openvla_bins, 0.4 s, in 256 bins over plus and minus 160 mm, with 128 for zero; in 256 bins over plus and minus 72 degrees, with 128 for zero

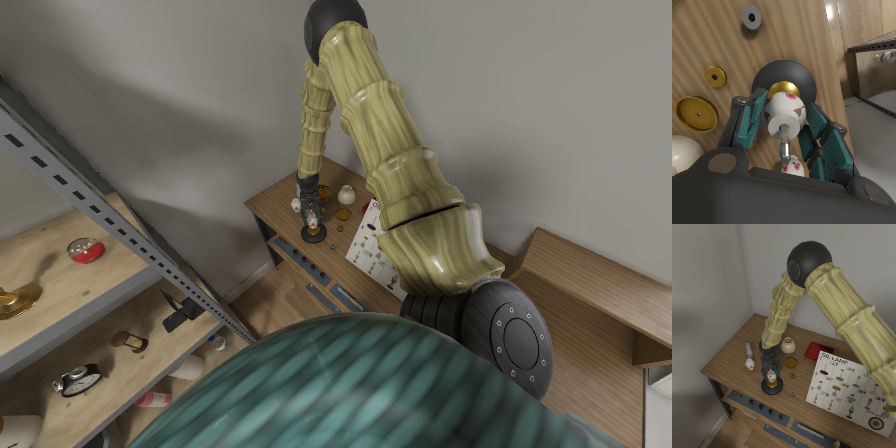R -108 -28 1024, -1 64 77, -99 12 -11, 53. Base. Head -39 50. Camera 877, 0 -65 -76

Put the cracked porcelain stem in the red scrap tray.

128 98 92 128 128 128 103 128 128 128 128 128
